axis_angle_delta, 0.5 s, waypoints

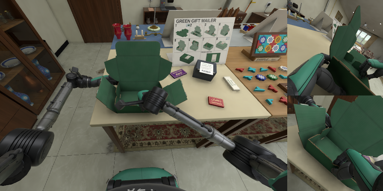R 418 -16 844, 0 2 -100, 99 13 0, 0, tips 15 39 124, 20 52 125, 4 50 124, -13 48 122, -27 50 109. L 539 120 853, -53 -76 -37, -81 58 -5, 96, tips 14 12 123, 20 -107 124, 4 -107 126, -13 -107 122, -28 -104 102. Base. Head -3 43. Camera 138 -4 1282, 63 -4 -77, -5 -100 1

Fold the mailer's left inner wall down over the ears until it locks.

right position: 0.1 -0.1 -0.7; rotation: -0.37 0.89 -0.26 0.4; thumb: -0.2 3.0 -1.5; index: -0.1 -2.2 -1.2; middle: 0.0 -0.4 -0.2; ring: 0.1 -0.3 -0.1; little: 0.0 0.1 0.0
left position: 0.2 -0.6 1.2; rotation: -0.15 0.99 0.06 18.5; thumb: 0.2 -0.2 0.1; index: 0.1 0.4 0.2; middle: 0.0 0.1 0.0; ring: 0.0 0.1 0.0; little: 0.0 0.0 0.1
base: 0.0 0.0 0.0
head: 0.1 0.1
